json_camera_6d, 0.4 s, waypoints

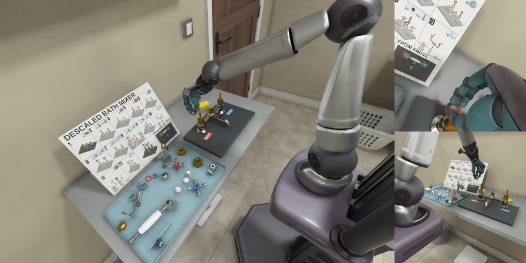R -19 -93 801, 9 70 71, -69 -47 55, 10, tips 14 33 125, 24 56 125, 7 61 125, -10 41 58, -22 41 52. Base. Camera 1504, -9 -70 -71
{"arm": {"position": [-0.019, -0.093, 0.801], "rotation": [-0.720, 0.533, -0.445, -0.689, -0.470, 0.552], "gripper": 0.010, "thumb": [0.014, 0.033, 0.125], "index": [0.024, 0.056, 0.125], "middle": [0.007, 0.061, 0.125], "ring": [-0.010, 0.041, 0.058], "little": [-0.022, 0.041, 0.052]}, "base": [0.000, 0.000, 0.000]}

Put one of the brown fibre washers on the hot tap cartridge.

{"arm": {"position": [0.010, -0.113, 0.839], "rotation": [-0.720, 0.533, -0.443, -0.688, -0.471, 0.552], "gripper": 0.000, "thumb": [0.015, 0.041, 0.123], "index": [0.023, 0.053, 0.124], "middle": [0.006, 0.058, 0.123], "ring": [-0.010, 0.042, 0.058], "little": [-0.021, 0.041, 0.052]}, "base": [0.000, 0.000, 0.000]}
